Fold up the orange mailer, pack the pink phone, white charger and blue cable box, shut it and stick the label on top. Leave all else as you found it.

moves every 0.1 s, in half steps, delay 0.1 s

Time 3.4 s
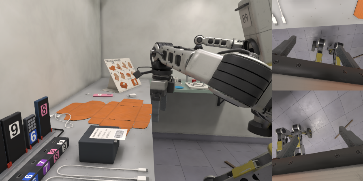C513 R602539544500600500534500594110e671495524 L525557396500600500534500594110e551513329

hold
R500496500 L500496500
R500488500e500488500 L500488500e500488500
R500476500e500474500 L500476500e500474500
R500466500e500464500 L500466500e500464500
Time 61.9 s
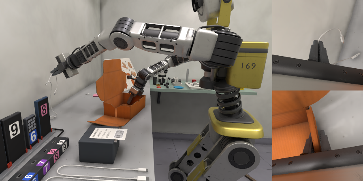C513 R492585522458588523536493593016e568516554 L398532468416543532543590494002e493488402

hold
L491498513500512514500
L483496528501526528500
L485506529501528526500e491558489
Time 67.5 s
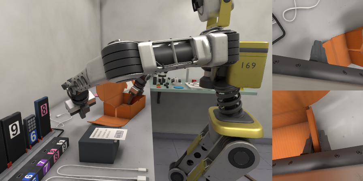C513 R492585522458588523536493593016e568516554 L446575432491579561570462560000e496509349

L525506477508476449500e505506492
L524512481505478450500e502516500
L519540488504484462500e501530510
L515560496502492478500e500536516
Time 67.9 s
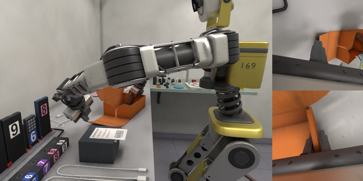C513 R492585522458588523536493593016e568516554 L451579428509576565542438567000e497512348

L508546501
L500516500498498498500
hold
hold
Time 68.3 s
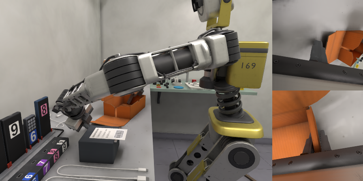C513 R492585522458588523536493593016e568516554 L452585428511575565538437568000e497515350

L514502534
L525500561
L522480557
L514454538
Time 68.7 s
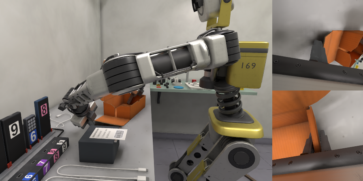C513 R492585522458588523536493593015e568516554 L455584437511576565538437568000e495514353

L514432538e489456505
L519426546500500500524e489452509
L520434555e488460519
L520450558500502500540e489470525
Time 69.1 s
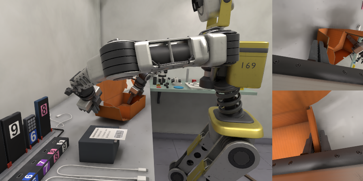C513 R492585522458588523536493593015e568516554 L459569447510576565538437568024e493505355

L521472565502502504530e488482533
L525488567503500506514e490490533
L529500570503500510500e489488541
L529512570500500514496e488484551
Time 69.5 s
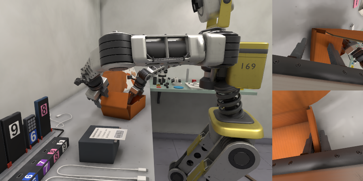C513 R492585522458588523536493593015e568516554 L464564461507575566541438567057e491501363

L528522557492498517500
L522526541486494519500
L514524522484494516500
L507522507484494514500
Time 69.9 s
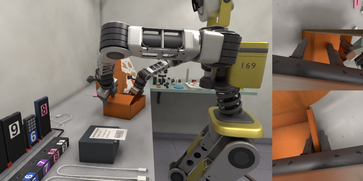C513 R492585522458588523536493593016e568516554 L469568471495579561546448572053e489493375

L504522500485494512500
L504522500485494512497e502482534
L506524501480492518500e502494536
L506530499474488521494e503500543
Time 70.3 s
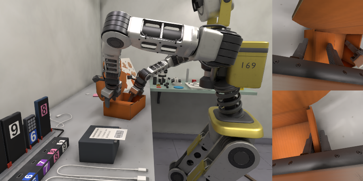C513 R492585522458588523536493593015e568516554 L471572472483585550547462580050e490487384

L502530496471486523500e505506549
L499530492472484521492
L497532490472484519500e507514549
L497534488472486517500e507524547
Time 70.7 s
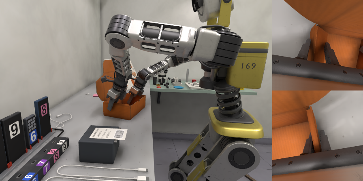C513 R492585522458588523536493593016e568516554 L471578470464589529542487590037e491489394

L499534492478488516500e507530543
L498532496484492514493e508526537
L497522494489496509500e507512527
L493508487491498505488e503502510
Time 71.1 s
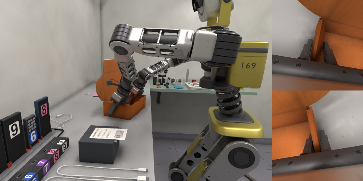C513 R492585522458588523536493593015e568516554 L471583470454587516537502593030e493493402

L492500483492498503500e498502496
L492498483492500503490e498502496
L491496487494500501490e499496494
L493498491e500496500
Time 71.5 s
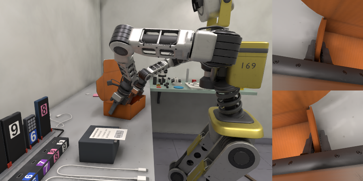C513 R492585522457588523536494593016e568516554 L471583468453587514537505593013e492494401

L493498493496498502494
L493500493
L495502493496498504503
hold
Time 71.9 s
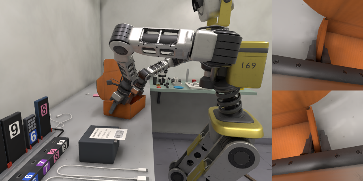C513 R492585522457588522536494593016e568516554 L471583467454588514536504593012e492493401

hold
hold
R500500500500500500500 L500500500500500500500
hold
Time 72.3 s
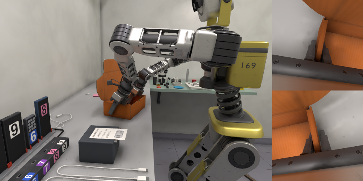C513 R492585521458588522536494593016e568516554 L471583467453587513536505593013e492493401

hold
hold
hold
L492500497498500502500
L490498495496500502500
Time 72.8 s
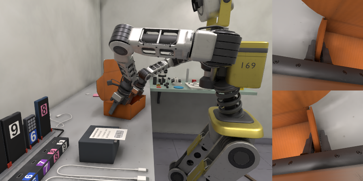C513 R492585521458588522536494593016e568516554 L471583467453587513536505593013e492493401

R500502502 L493498493
hold
hold
hold
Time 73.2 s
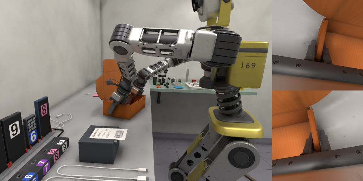C513 R492585521457588522536494593016e568516554 L470583467453587513537506593013e492493401

L496500496498498502496
hold
L496502496498500500497
L496502496
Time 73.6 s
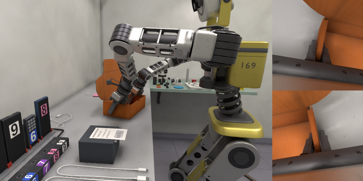C513 R492585521457588522536494593016e568516554 L470582467453587513537505593010e492493401

L494504497496502502497
L490508503496508502500
L488512503496510504500
L492518499494506503500
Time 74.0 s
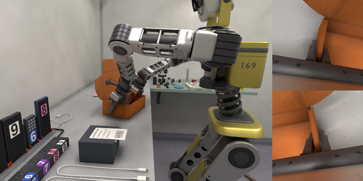C513 R492585522457588522536494593015e568516554 L469583468454587517541504591009e492494400

L496522496e500524502
L498524496e500532504
L499526494492500503500e501526508
L499528494
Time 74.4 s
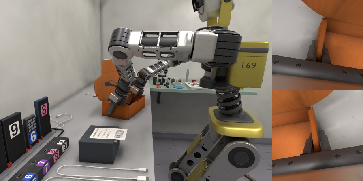C513 R492585522457588522536494593016e568516554 L469584468455587518542503591009e491497398

hold
L499532494
L499534494
L499536494
L499538494492500503505
L499540494
